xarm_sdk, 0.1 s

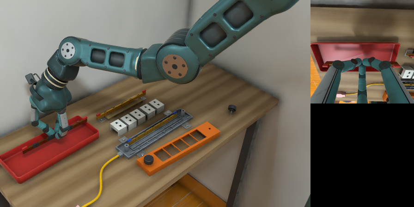R 530 245 55, 0 0 -100, -44 -90 0, 5, tips 0 -10 151, 8 5 151, -11 6 152. Base. Camera -174 577 733, 57 -56 -61, -67 -74 5
arm.set_servo_cartesian([529.7, 244.8, 55.1, -179.9, -0.1, -26.2])
arm.set_gripper_position(29)
arm.move_thumb(0.0, -10.5, 151.0)
arm.move_index(8.1, 4.7, 150.5)
arm.move_middle(-11.1, 6.4, 152.3)
base.move(0.0, 0.0, 0.0)

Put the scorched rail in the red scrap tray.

arm.set_servo_cartesian([531.0, 232.8, 36.6, -180.0, -0.1, -26.8])
arm.set_gripper_position(0)
arm.move_thumb(0.0, -8.5, 150.5)
arm.move_index(6.0, 3.6, 149.5)
arm.move_middle(-6.9, 3.3, 150.2)
base.move(0.1, 0.0, 0.0)
